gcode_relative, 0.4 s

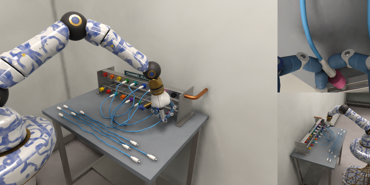R 615 -271 42, 25 -16 -95, 84 52 13, 9, tips 0 -11 130, 14 7 133, -11 2 131. Base. Camera -45 -648 511, 71 58 -41, 63 -78 0

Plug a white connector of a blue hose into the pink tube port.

G91 G1 X7.8 Y1.4 Z1.1 A0.0 B0.0 C0.0 S0.3
M100 (thumb) 0.0 10.3 -7.2
M100 (index) -14.1 -8.3 -13.6
M100 (middle) 13.6 -8.0 -13.2
